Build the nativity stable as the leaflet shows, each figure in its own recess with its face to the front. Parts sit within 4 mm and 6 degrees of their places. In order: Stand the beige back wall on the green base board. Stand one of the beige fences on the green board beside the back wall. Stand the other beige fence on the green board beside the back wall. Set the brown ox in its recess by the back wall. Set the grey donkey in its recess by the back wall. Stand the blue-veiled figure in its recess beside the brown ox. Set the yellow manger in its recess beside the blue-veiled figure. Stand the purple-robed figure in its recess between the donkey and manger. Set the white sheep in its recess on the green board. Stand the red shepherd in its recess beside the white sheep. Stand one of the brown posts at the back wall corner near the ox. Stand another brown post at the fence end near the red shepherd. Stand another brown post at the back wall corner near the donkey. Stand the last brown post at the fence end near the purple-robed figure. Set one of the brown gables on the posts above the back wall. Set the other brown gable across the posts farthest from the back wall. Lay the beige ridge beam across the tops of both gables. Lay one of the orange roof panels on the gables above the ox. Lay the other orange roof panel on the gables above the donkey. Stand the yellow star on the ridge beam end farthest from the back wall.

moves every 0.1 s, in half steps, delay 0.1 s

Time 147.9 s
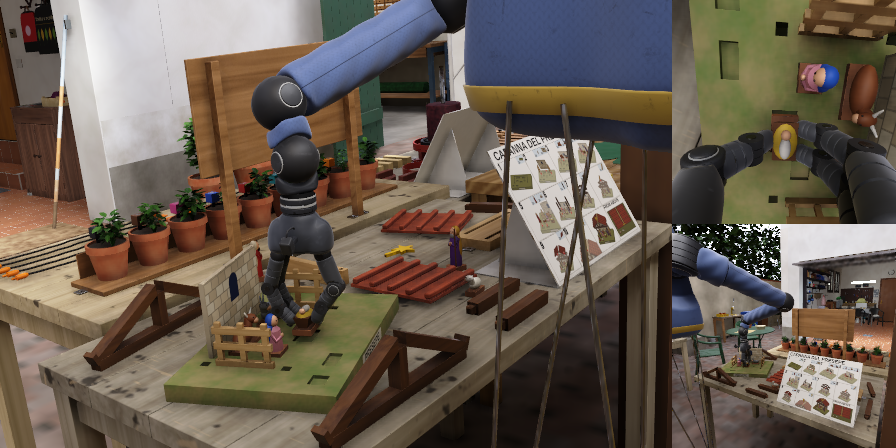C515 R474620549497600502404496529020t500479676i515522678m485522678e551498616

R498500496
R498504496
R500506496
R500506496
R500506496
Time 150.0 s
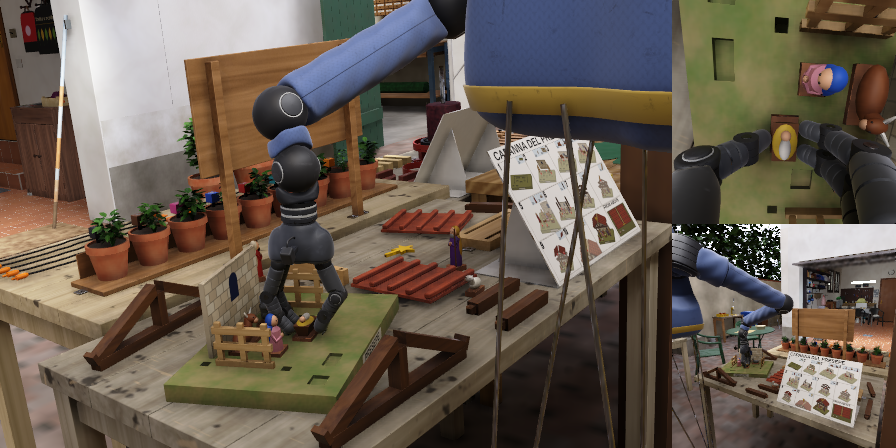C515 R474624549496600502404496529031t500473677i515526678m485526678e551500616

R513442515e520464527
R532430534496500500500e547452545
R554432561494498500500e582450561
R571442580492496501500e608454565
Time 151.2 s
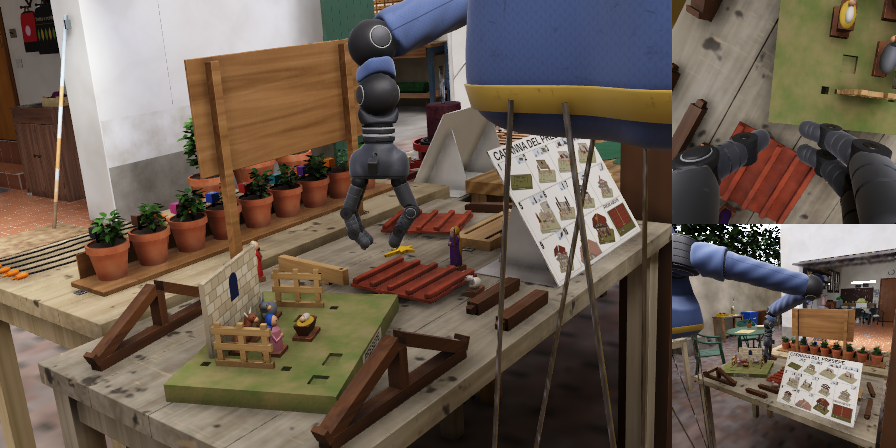C515 R512602592494599490403497524032t500472677i515526678m485526678e609478640

R586492599494496500500e612476501
R588492599494496500500e606474497
R586492597492496501500e594474494
R584492595492496501500
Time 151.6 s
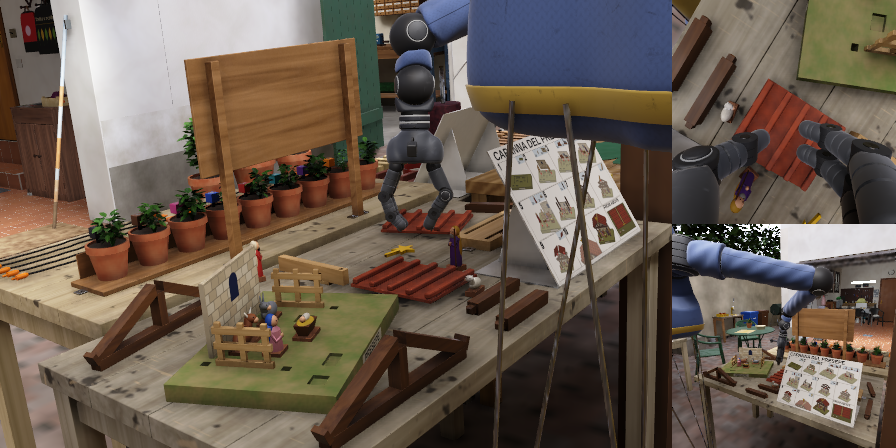C515 R530601613494599484402497522032t500472677i515526678m485526678e634473641

R578496587494498500500
R567498574494498500500
R550506555496498500500
R530518534498498500500
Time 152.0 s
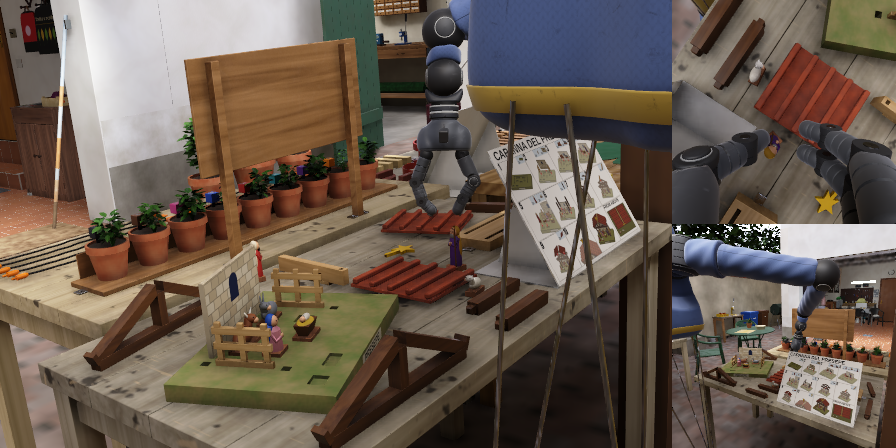C515 R548600633493597477402498520032t500472677i515526678m485526678e651469638

R517520515
hold
R500498498
hold
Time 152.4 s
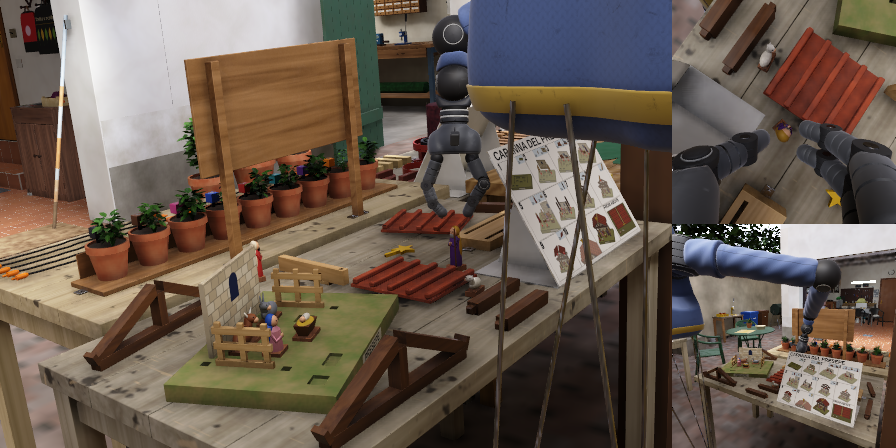C515 R551604636493597476402498519032t500472677i515526678m485526678e652470638

hold
R500516498e492506501
R500536498e484514501
R500546498
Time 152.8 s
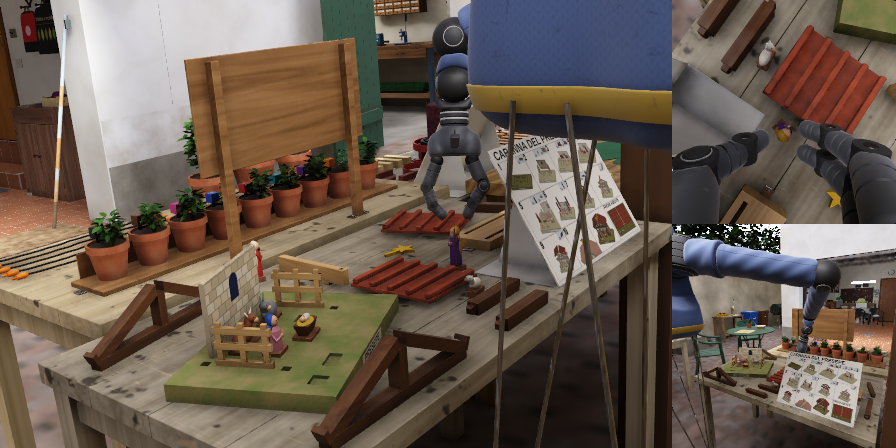C515 R551606636493597477402498519032t500472677i515526678m485526678e651471638

R502548498
R502548498
R500544498
R500536498
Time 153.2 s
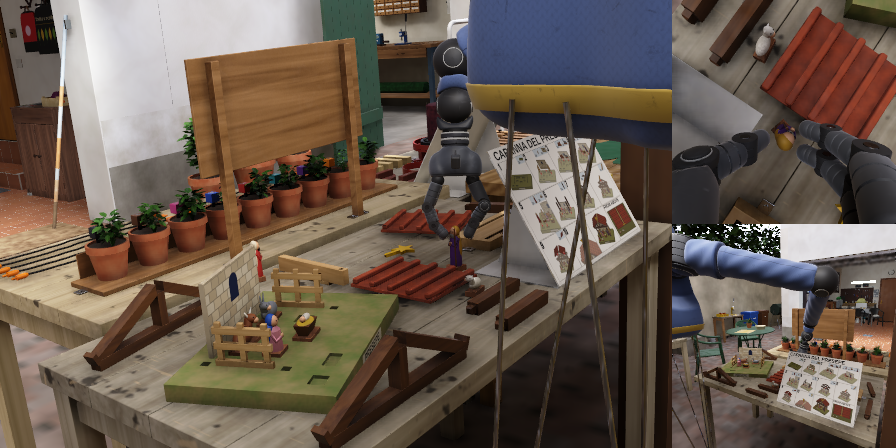C515 R551617636494597476402498519032t500472677i515526678m485526678e648475638

R500526498
R502514496
R500502498
hold
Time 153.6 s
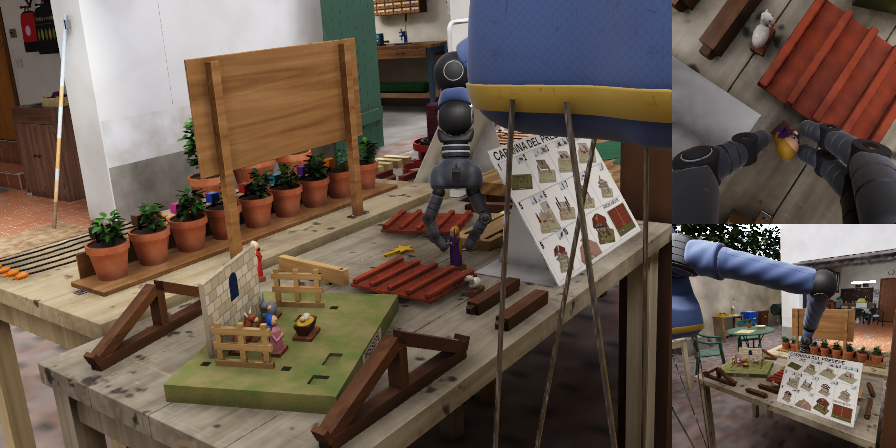C515 R551622636493597476402498519032t500472677i515526678m485526678e646479637

hold
Rt500504500i500496500m500496500
Rt500505500i500495500m500495500
Rt500505500i500495500m500495500
Rt500505500i500495500m500495500
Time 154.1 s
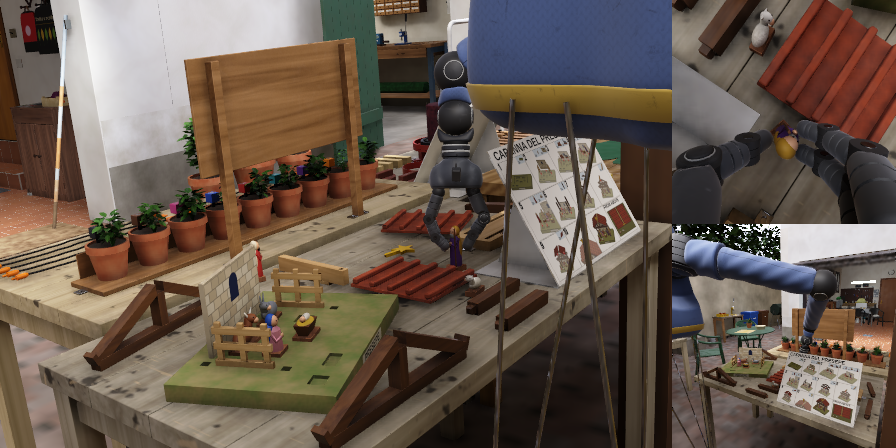C515 R551622637493597477402498519024t500476677i515523678m485523678e646479637

Rt500505500i500495500m500495500
Rt500505500i500495500m500495500
Rt500505500i500495500m500495500
Rt500500499i500500499m500495500
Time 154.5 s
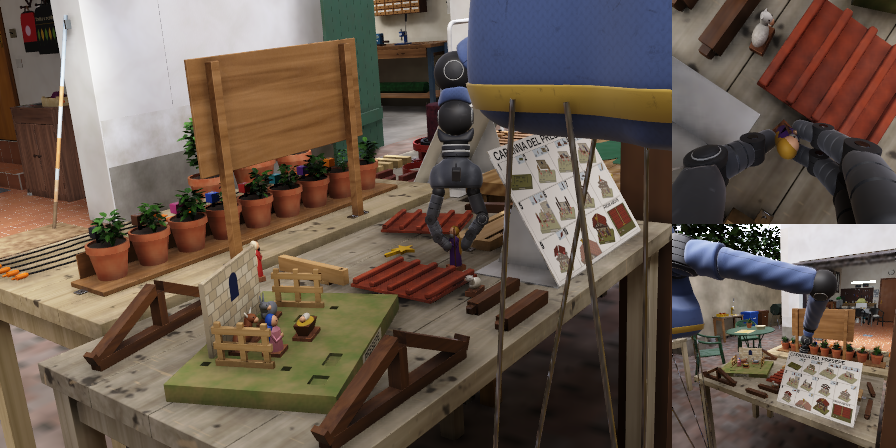C515 R551622637493597477402498519014t500481677i515518679m485517678e646479637

Rt500504498i500497499m500498499
Rt500510496i500493497m500494497
Rt500514494i500490496m500492496
Rt500511496i500492497m500494497
R500494496
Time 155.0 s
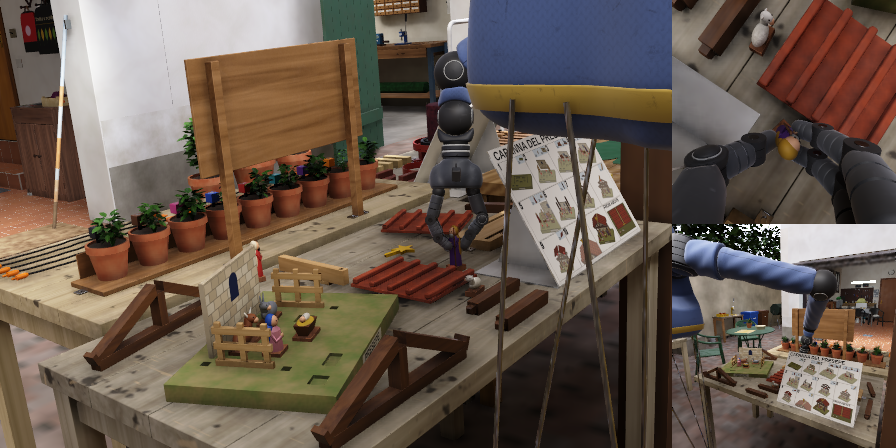C515 R551622637493597477402498519011t500482676i515517678m485516678e646479637

R500486496i500491497m500493497
R500474498m500493498
R500466498t500511496e502482504
R500466498
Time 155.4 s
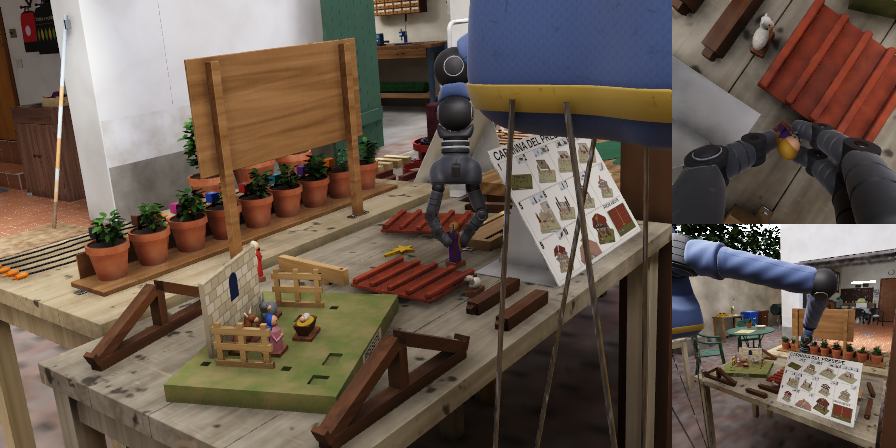C515 R551619637493597477402498519012t500482676i515517678m485516677e647478637

R500478498t500512495i500490496m500492497
Rt500514494i500488496m500490496
R500496496
hold
R500494496500498500500
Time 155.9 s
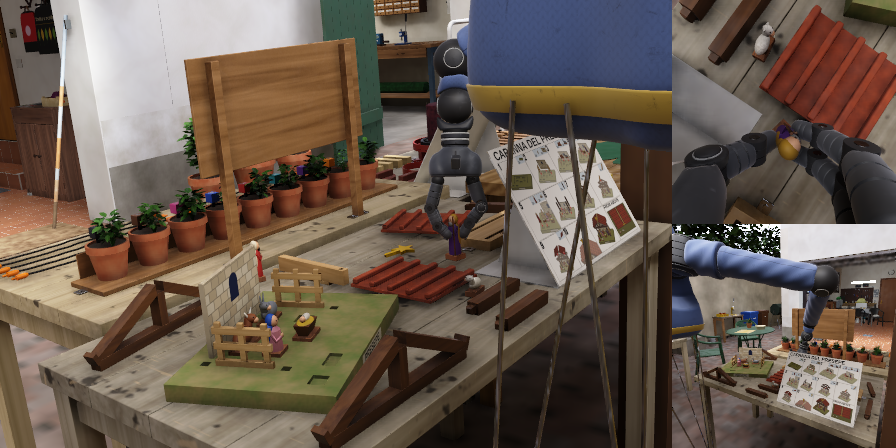C515 R551616637493597477402498519011t500483676i515517678m485515677e648475638

R500480496502490500500
R498464494504478502500
R487454487506464504500
R474454476508454503500
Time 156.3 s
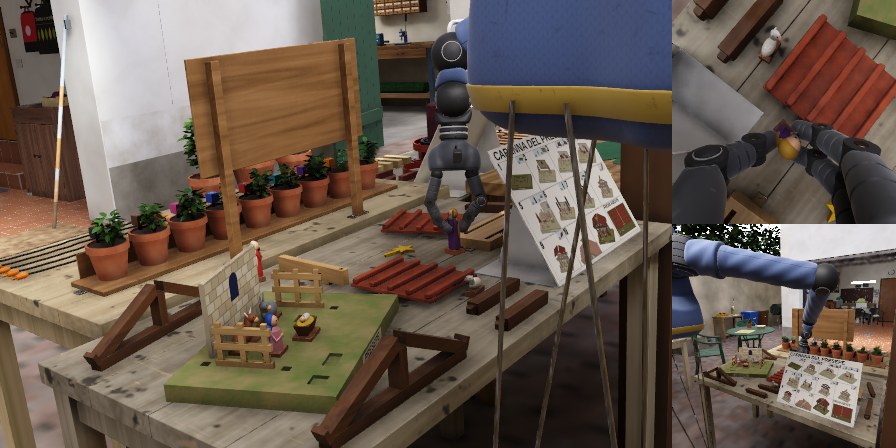C515 R551611636495597478400496508011t500483676i515517678m485515677e648473638

R451456457508448501500
R434458444508448501500e427482515
R424462433508450501500e415484513
R419464429506450502500e407486512
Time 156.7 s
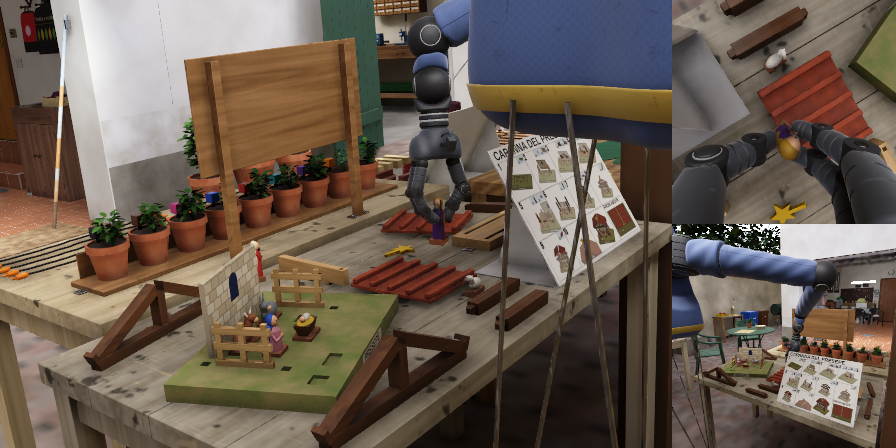C515 R538602626500599484406495467011t500483676i515517678m485515677e634468641

R417466425504450500500e396492509
R417466427504452500500e394490505
R415468427504452500500e386490499
R417470427504452500500e385486495
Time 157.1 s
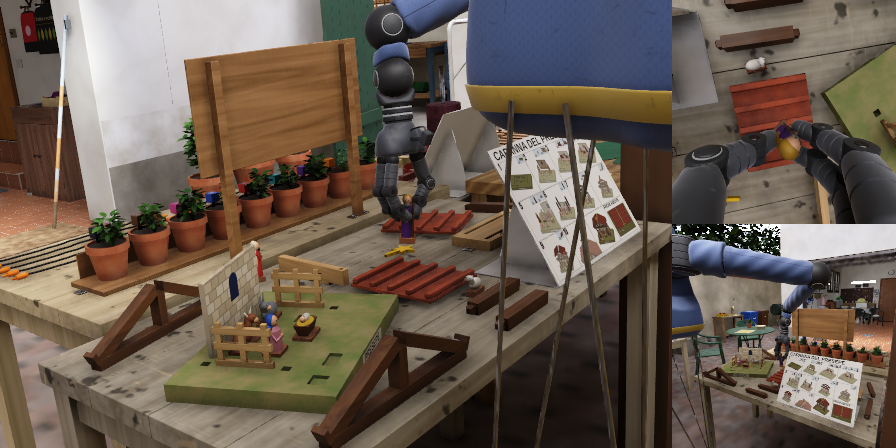C515 R523596613505599487421496439011t500483676i515517678m485515677e618466642

R417472425504450498500
R419474427504450498500
R419476427502450498500e378484478
R421480429500452498500e372456472
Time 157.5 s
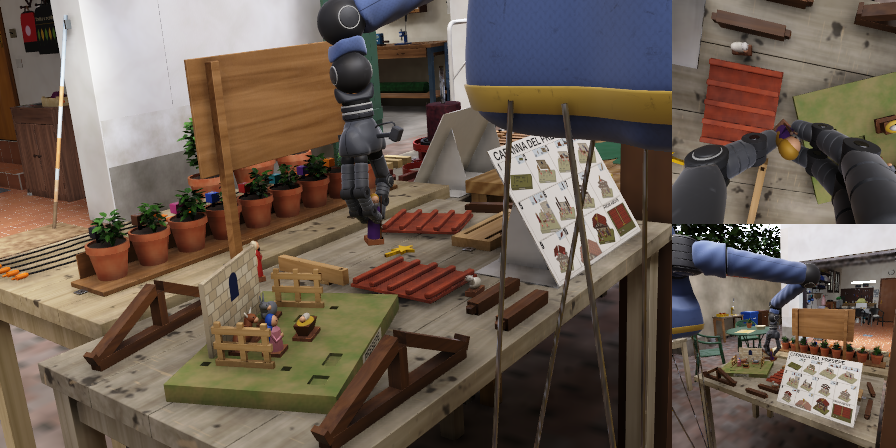C515 R506591599510599492447498415011t500483676i515517678m485515677e593463640

R419482427500452496500e365452462
R417486427502452496500e369474454
R415492425500450496500e374490448
R417502425500450494500e378498440
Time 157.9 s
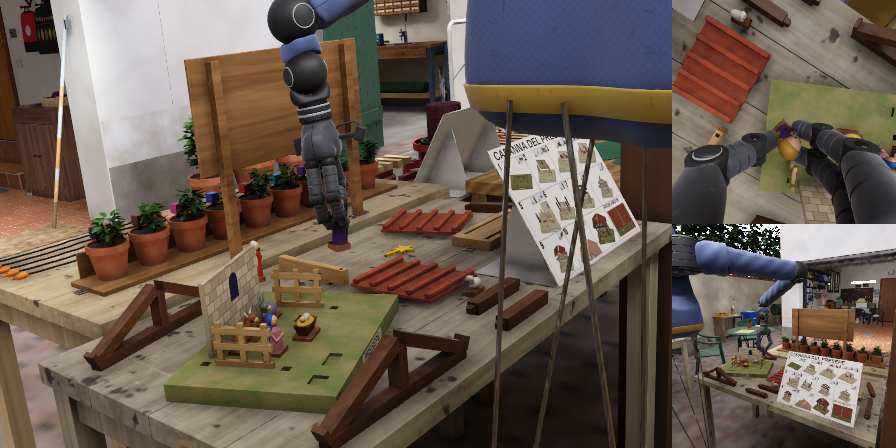C515 R489589584514599497481499402011t500483676i515517678m485515677e565455633

R424512435500450494500e388504437
R434530440498450494500e394518435
R453552455498452494500e414530441
R468564472498456496500e435534450
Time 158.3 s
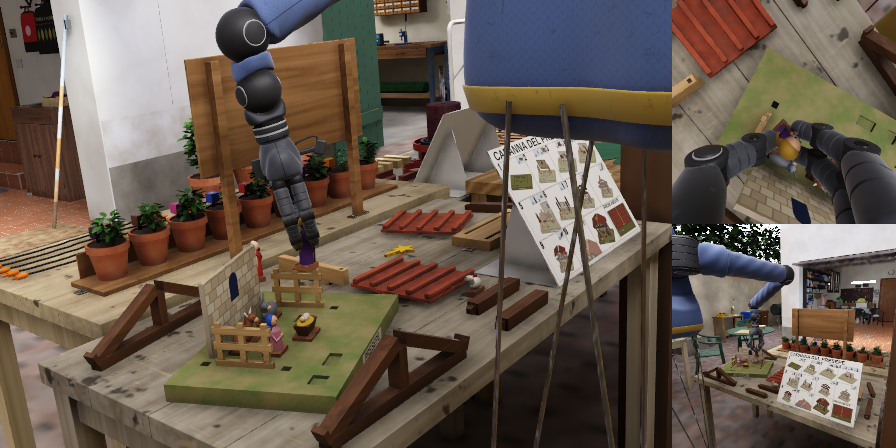C515 R474594571520598501518497402011t500483676i515517678m485515677e540456619

R487570485498464496500
R496566492498472498500
R500554498500484498500
R500538498502492500500
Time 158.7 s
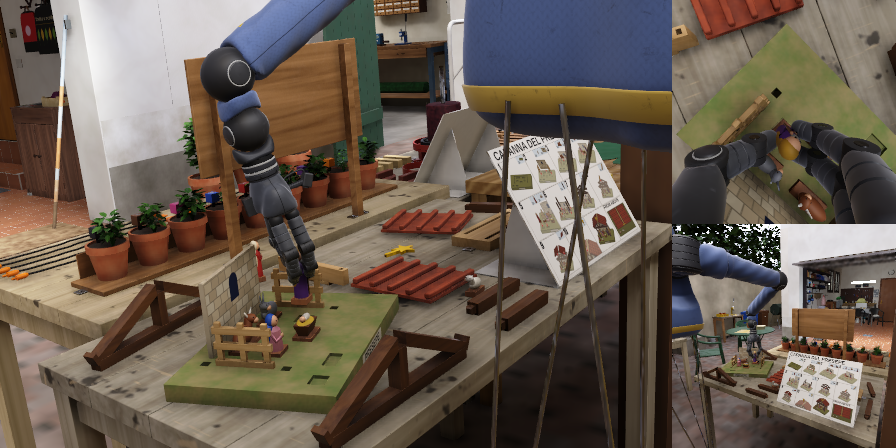C515 R471610569523597504541494409011t500483676i515517678m485515677e528466610

R500520496
R502506496500500502500
hold
R500496498
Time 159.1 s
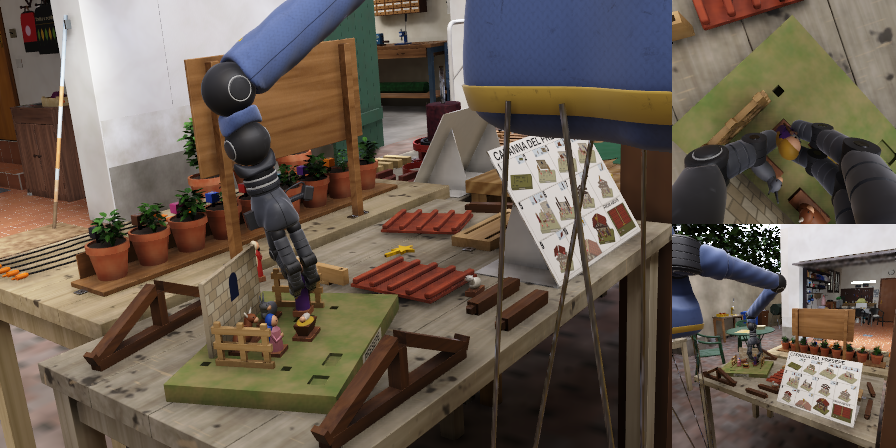C515 R471613569523597505542495410011t500483676i515517678m485515677e528467609

hold
R498500496
R500502494502498500500
R500504494
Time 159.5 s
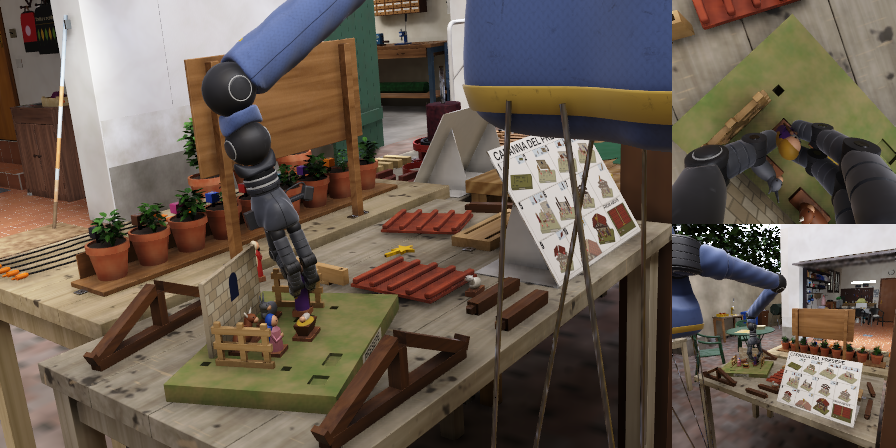C515 R471613569523597505543495410011t500483676i515517678m485515677e528468609

R500504496
R500506498
R500506498
R500506498
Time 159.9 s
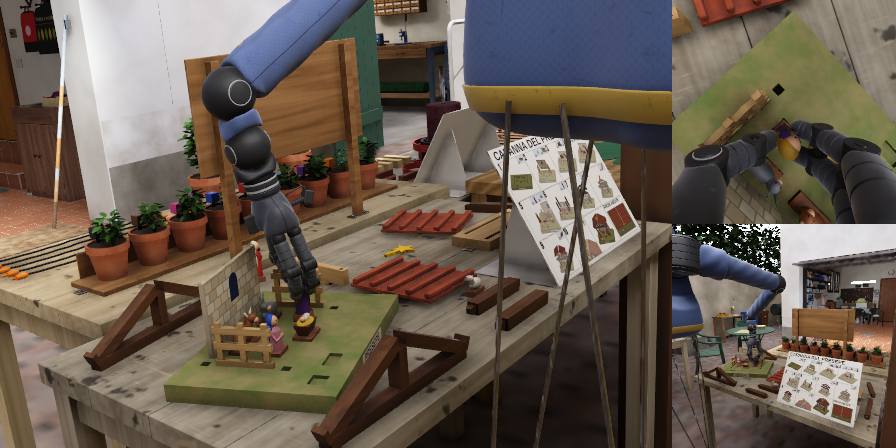C515 R470615568523597506543495410011t500483676i515517678m485515677e527469608

R500506498
R500504498500500500500
hold
R500498498t500513495i500487495
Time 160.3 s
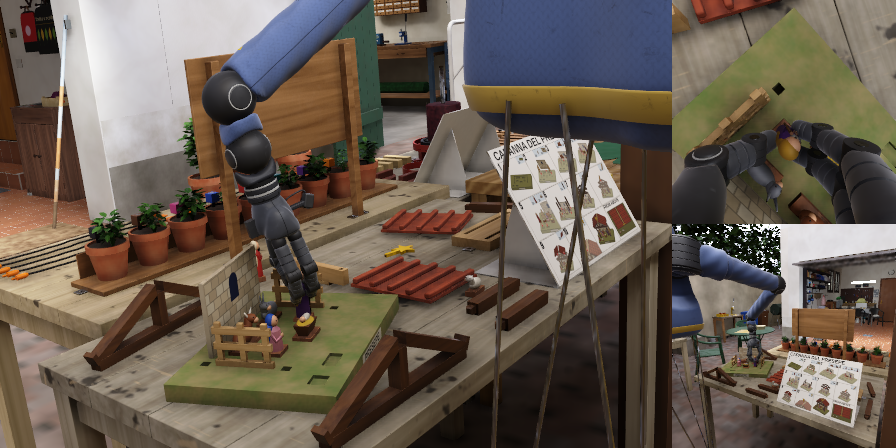C515 R470616568523597505543495410012t500482676i515517678m485516677e527470608

hold
Rt500510496i500490496m500493497
Rt500504499i500496499m500497499
Rt500499500i500501500m500501500
Rt500498500i500502500m500502500
Rt500497500i500503500m500503500
Rt500496500i500504500m500504500
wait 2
